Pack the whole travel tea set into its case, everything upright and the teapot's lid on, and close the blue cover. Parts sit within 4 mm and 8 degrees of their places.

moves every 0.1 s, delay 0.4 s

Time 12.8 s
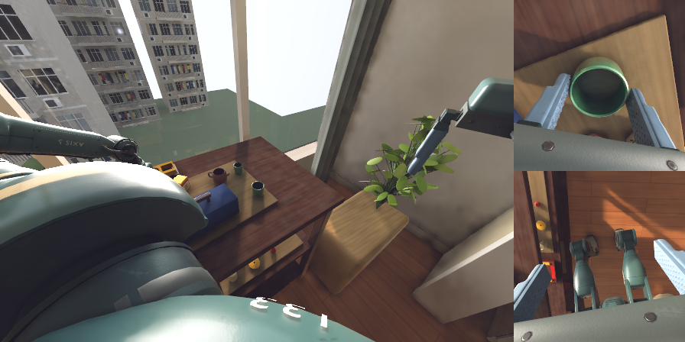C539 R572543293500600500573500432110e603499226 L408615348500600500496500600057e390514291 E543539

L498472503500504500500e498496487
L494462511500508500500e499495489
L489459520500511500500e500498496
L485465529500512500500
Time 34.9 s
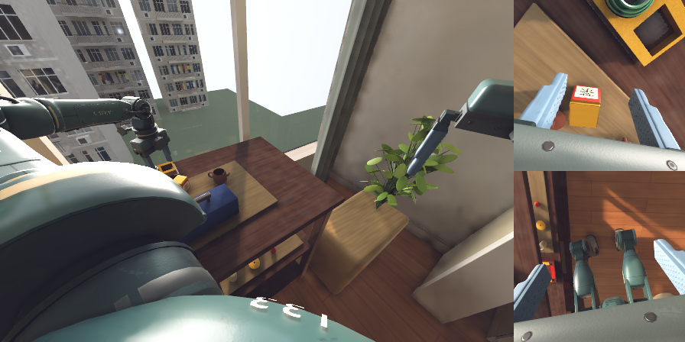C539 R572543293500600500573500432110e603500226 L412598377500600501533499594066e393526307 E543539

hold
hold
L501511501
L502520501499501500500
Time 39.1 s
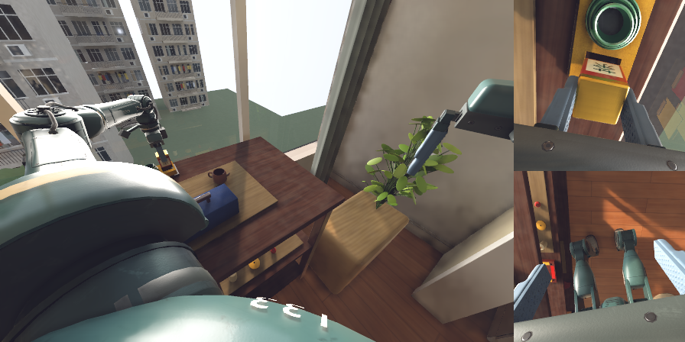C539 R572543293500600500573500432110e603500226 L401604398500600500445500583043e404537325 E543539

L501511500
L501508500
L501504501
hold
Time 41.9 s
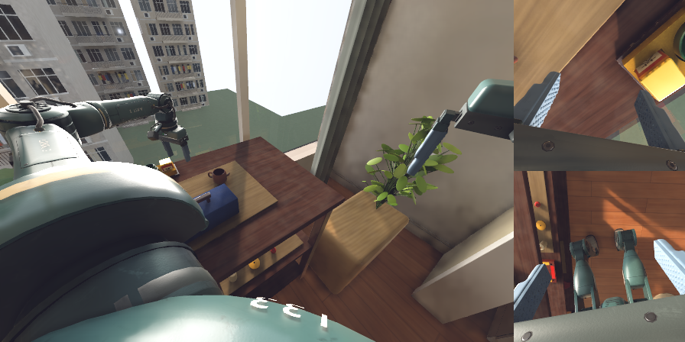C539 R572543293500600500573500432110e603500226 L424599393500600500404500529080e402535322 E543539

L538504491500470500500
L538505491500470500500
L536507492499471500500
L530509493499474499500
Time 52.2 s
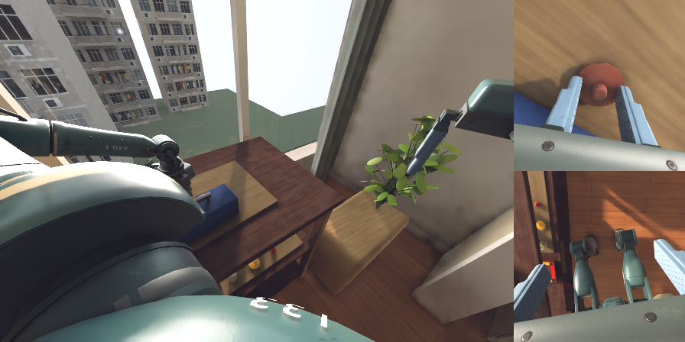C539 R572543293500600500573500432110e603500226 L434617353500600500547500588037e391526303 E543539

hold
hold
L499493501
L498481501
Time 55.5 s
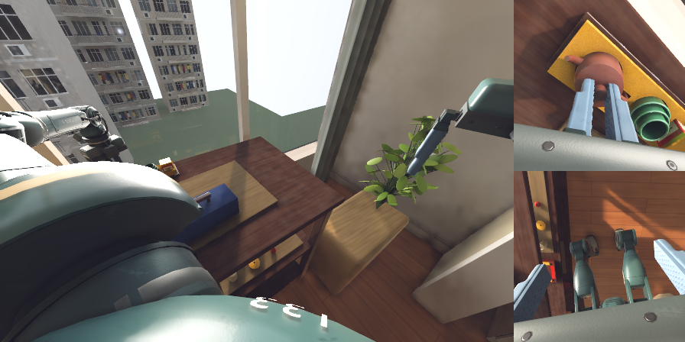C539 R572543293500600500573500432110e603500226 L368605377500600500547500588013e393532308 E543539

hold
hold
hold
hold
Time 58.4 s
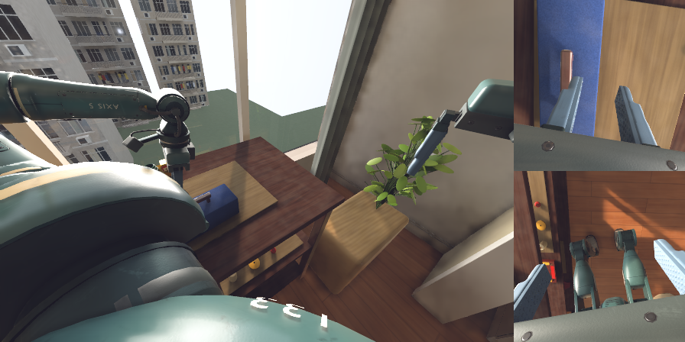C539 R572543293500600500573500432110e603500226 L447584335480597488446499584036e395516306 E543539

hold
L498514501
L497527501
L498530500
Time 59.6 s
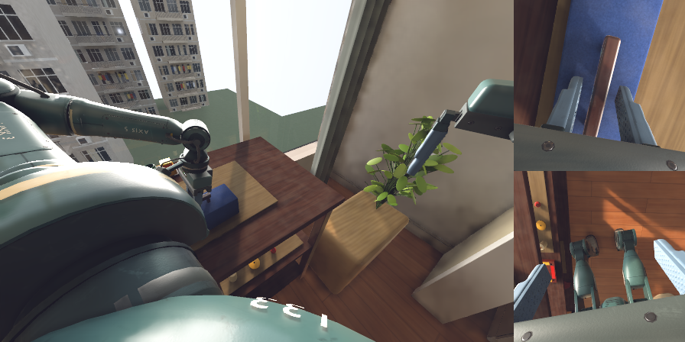C539 R572543293500600500573500432110e603500226 L452600332480597484439500579036e398520313 E543539

hold
L500500500
hold
hold
hold
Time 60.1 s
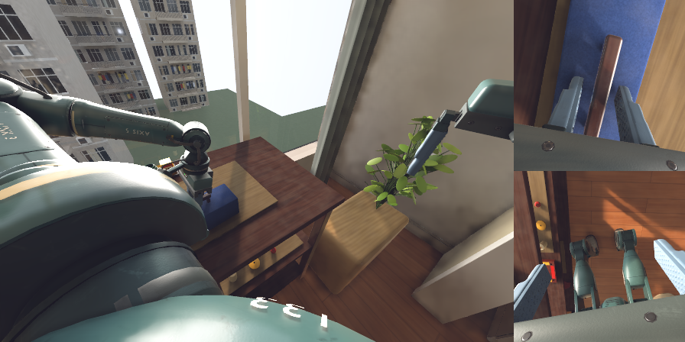C539 R572543293500600500573500432110e603500226 L452600332480597484439500579026e398521314 E543539

L500493500
L500480500
L500466500
L499455500e494495487
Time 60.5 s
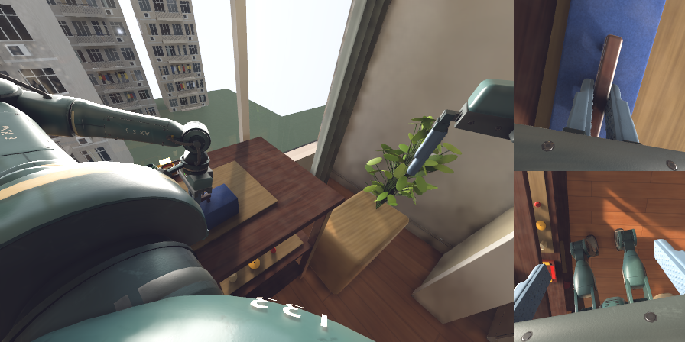C539 R572543293500600500573500432110e603500226 L452600332480597484439500579014e398521314 E543539

L492453504
L479458512500501500500
L468467519500502500500
L461476523
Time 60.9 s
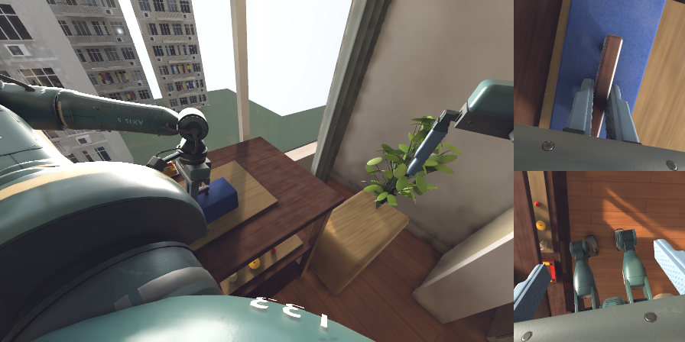C539 R572543293500600500573500432110e603500226 L452590332480597484439500579014e397519311 E543539

L457483525500501500500
L456488526500502500500
L456491526500502501500
L455494527
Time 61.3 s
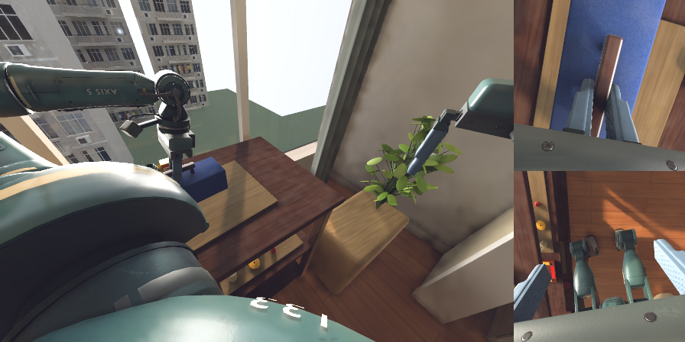C539 R572543293500600500573500432110e603500226 L442574338480597485440500580014e394514302 E543539

L455498527500501501500e498504500
L454502527500502501500
L456506527
L459511526501502500500
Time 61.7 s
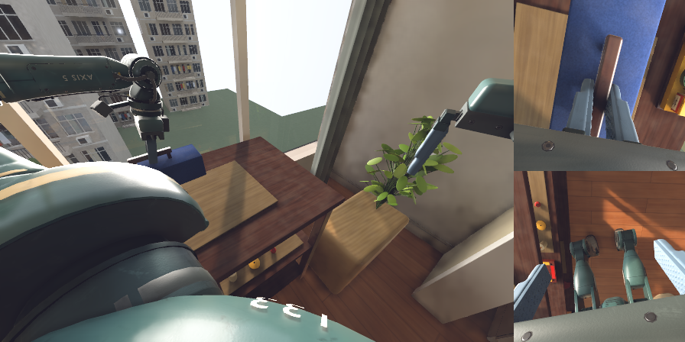C539 R572543293500600500573500432110e603499226 L424569349480597485442500581014e393511295 E543539

L466517521
L477521514500501501500
L488518508500501501500
L496509504
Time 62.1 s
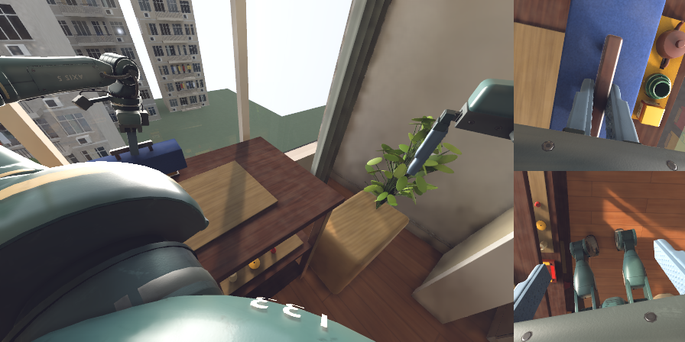C539 R572543293500600500573500432110e603500226 L405571360479597485443501582014e392513297 E543539

hold
hold
hold
hold
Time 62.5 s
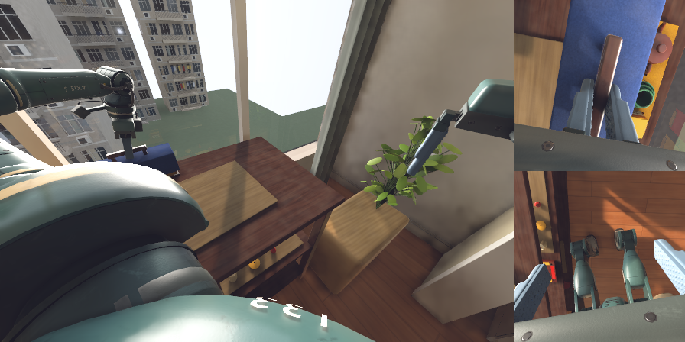C539 R572543293500600500573500432110e603500226 L396578365479597486445500583014e393516300 E543539

L493495512
L484492525
L479494534
L479499535
L481502530
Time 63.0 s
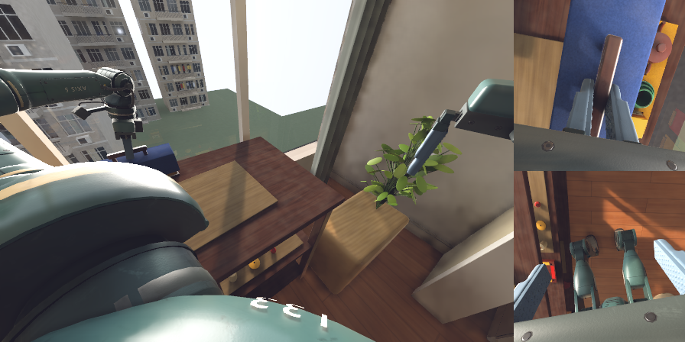C539 R572543293500600500573500432110e603500226 L395577367479597486445500584014e393516302 E543539

L484506524
L489510516
L493514510500499501500
L497518505
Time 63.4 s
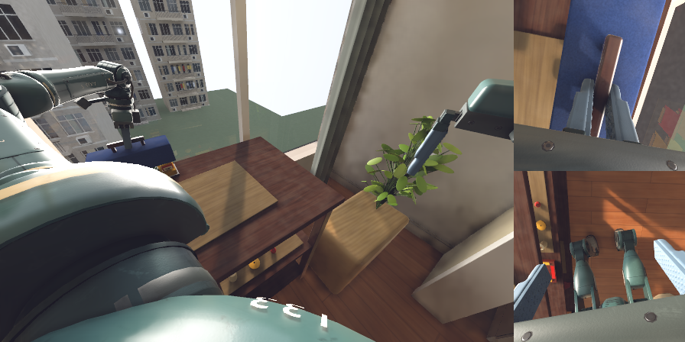C539 R572543293500600500573500432110e603500226 L387576380479597486445501583014e397521311 E543539

L499521501
L501522500
L501520500
L500518500
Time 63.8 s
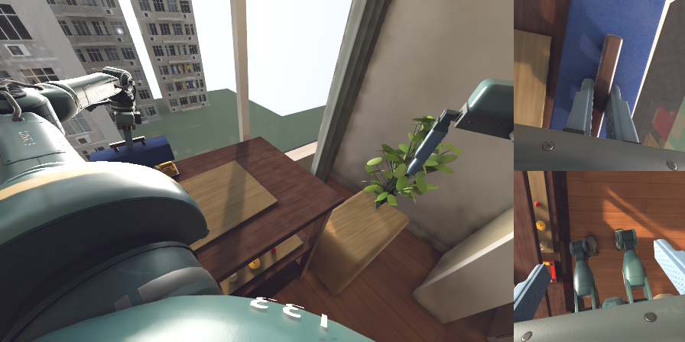C539 R572543293500600500573500432110e603500226 L382583386479597485444500583014e401528319 E543539

L500515500
L500514500
L500514500
L501514500
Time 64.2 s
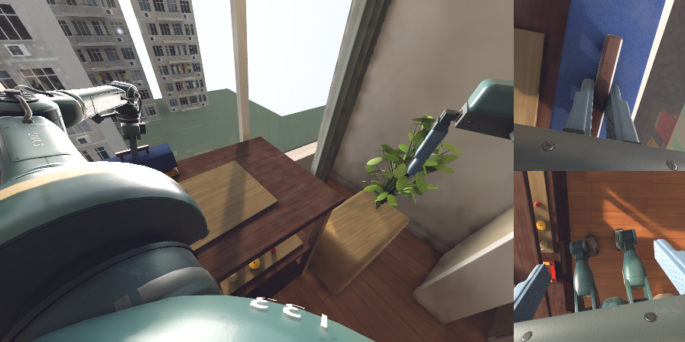C539 R572543293500600500573500432110e603500226 L383592386479597485444500583014e401529320 E543539

L501511500
L501505500
hold
hold
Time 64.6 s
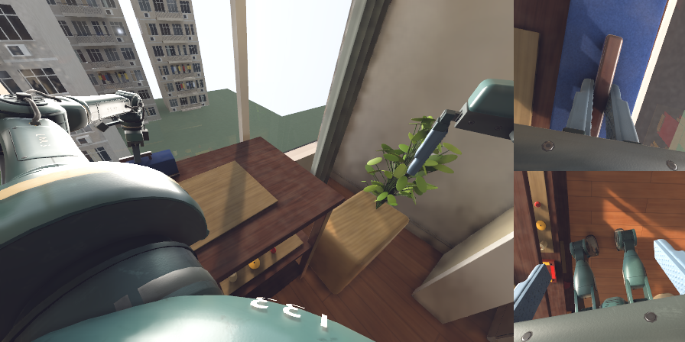C539 R572543293500600500573500432110e603500226 L382598386478596485444500583014e401530321 E543539

L502503501500500500526
hold
hold
hold
hold
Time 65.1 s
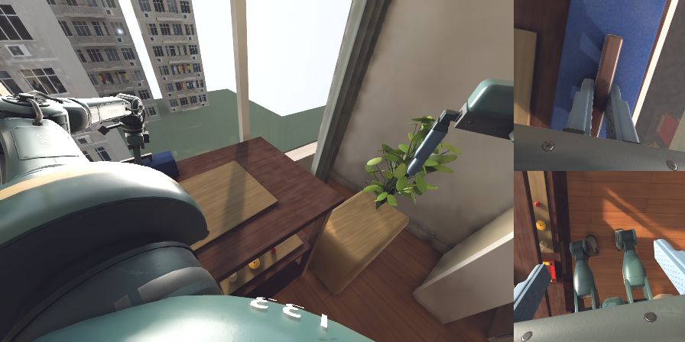C539 R572543293500600500573500432110e603500226 L382599386479597486444500583014e401531321 E543539

hold
L499494500
L499482500
L500470500e497496495
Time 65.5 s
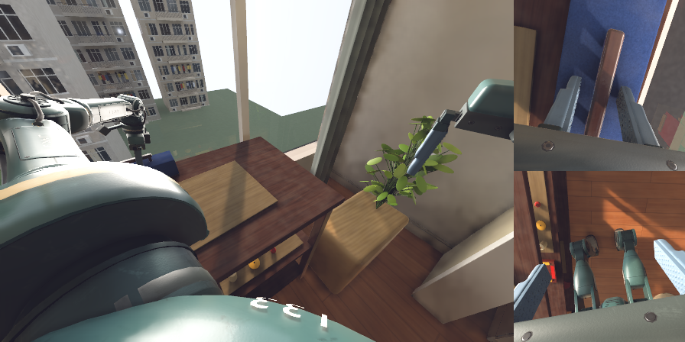C539 R572543293500600500573500432110e603500226 L383600386479597486444500583040e401531321 E543539

L500461499e497496495
L500458499
L499457499
L500462500
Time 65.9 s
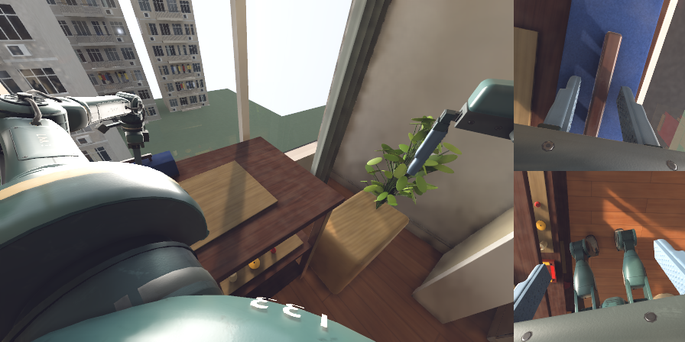C539 R572543293500600500573500432110e603500226 L382595386479597486444500583040e401530320 E543539

L500470500
L500481500
L500492499
L500498500
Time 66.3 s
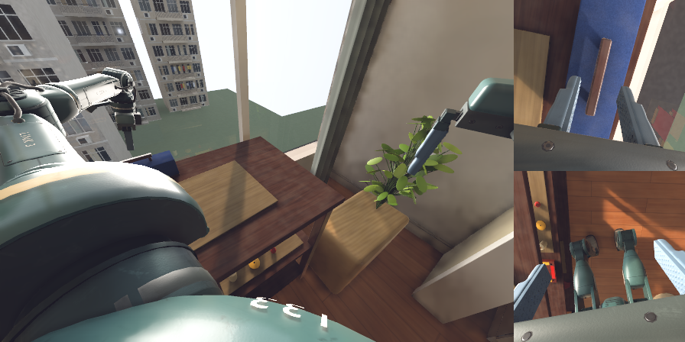C539 R572543293500600500573500432110e603499226 L382579386479597486444500583040e400528319 E543539

hold
hold
hold
hold
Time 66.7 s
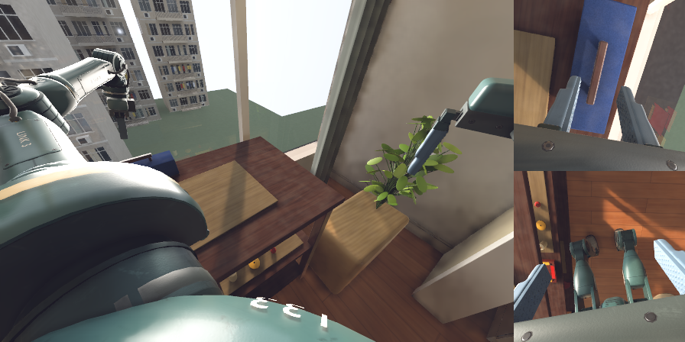C539 R572543293500600500573500432110e603499226 L383570386479597486444500583040e401527320 E543539

hold
hold
hold
hold
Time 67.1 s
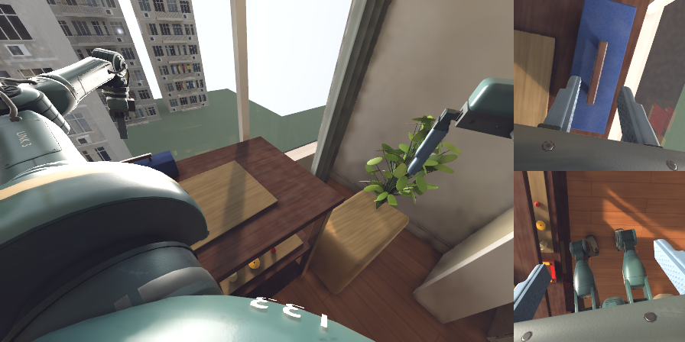C539 R572543293500600500573500432110e603499226 L382570386479597486444500583040e401527320 E543539

hold
hold
hold
hold
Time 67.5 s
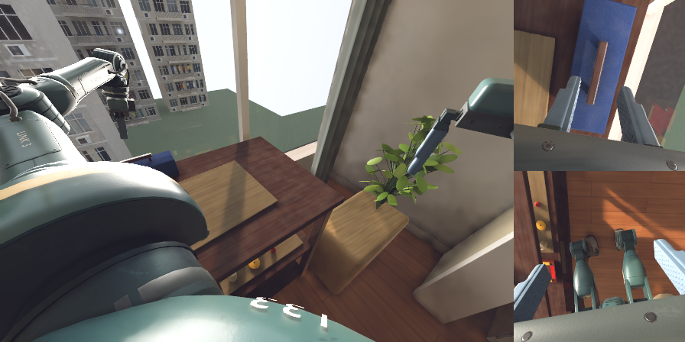C539 R572543293500600500573500432110e603499226 L382570386479597486444500583040e401527320 E543539

hold
hold
hold
hold
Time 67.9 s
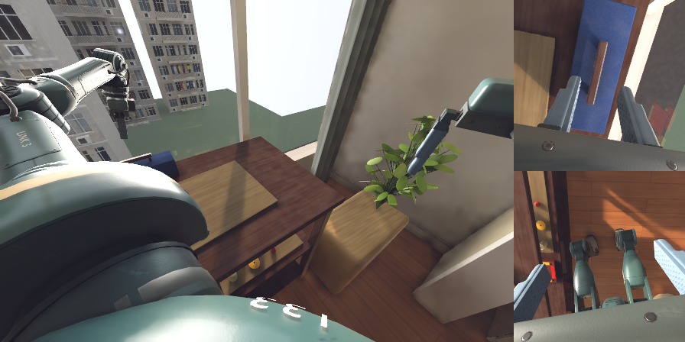C539 R572543293500600500573500432110e603499226 L382570386479597486444500583040e401527320 E543539

done
